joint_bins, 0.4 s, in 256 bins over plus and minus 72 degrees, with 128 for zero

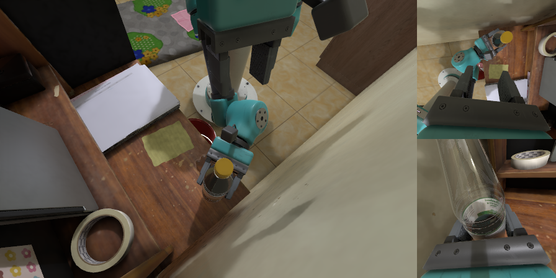R joints -18 82 64 -144 55 -39, 896 105 855, 98 -15 -16, -16 -99 0, 59. L joints -22 51 63 -36 69 -106, 790 88 1086, 23 19 -95, 63 -77 0, 50. Camera 987 92 1280, -42 -8 -90, -30 95 6

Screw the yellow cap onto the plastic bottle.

134 137 104 131 116 119 147 128 128 128 128 128 128 137
